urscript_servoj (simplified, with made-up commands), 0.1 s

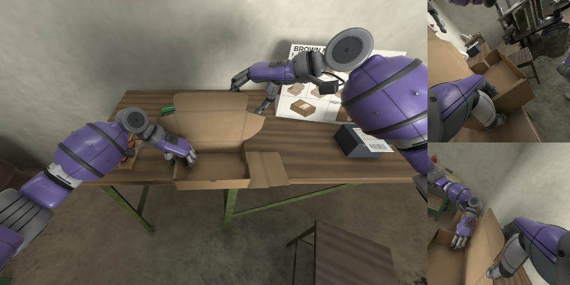R joints 81 42 -38 100 90 -65 -25, 549 -90 1042, 14 31 -94, 40 85 34, 63, tips 15 8 124, 21 86 125, 4 86 125, -13 87 121. L joints 66 36 -44 88 81 -75 -56, 494 112 823, 0 0 -100, -4 100 0, 21, tips 15 -31 123, 21 -66 124, 4 -67 125, -12 -67 121. Torso joints 426. Base. Head 0 48. Camera 167 0 1306, 67 0 -74, 0 -100 0
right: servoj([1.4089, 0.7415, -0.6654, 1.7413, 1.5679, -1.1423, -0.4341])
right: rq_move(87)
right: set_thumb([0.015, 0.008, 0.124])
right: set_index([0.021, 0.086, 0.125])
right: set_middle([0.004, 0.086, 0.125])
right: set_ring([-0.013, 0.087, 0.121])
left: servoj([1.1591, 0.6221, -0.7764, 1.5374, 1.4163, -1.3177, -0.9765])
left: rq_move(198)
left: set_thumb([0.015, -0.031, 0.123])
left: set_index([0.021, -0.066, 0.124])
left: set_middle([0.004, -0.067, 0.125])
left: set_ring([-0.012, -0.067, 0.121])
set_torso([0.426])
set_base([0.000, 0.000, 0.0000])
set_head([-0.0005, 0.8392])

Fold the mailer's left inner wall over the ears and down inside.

right: rq_move(88)
right: set_middle([0.004, 0.086, 0.126])
left: servoj([1.1586, 0.6278, -0.7721, 1.5408, 1.4204, -1.3203, -0.9760])
left: rq_move(255)
left: set_thumb([0.018, -0.053, 0.115])
left: set_index([0.020, -0.052, 0.121])
left: set_middle([0.004, -0.060, 0.123])
left: set_ring([-0.012, -0.063, 0.120])
set_base([0.000, 0.000, 0.0001])
set_head([0.0000, 0.8367])
